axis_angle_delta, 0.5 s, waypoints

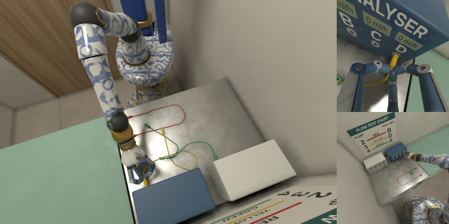R 726 91 45, 70 29 -65, 34 -94 -6, 1, tips 0 -14 133, 8 6 132, -1 1 132. Base. Camera 761 218 731, -43 -4 -90, 0 100 -4

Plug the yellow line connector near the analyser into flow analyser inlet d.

position: 0.4 0.2 -0.1; rotation: 0.27 -0.03 -0.96 0.2; gripper: 0.0; thumb: 0.0 1.4 -0.9; index: -1.5 -0.9 -1.3; middle: 1.6 -0.9 -1.5
base: 0.0 0.0 0.0
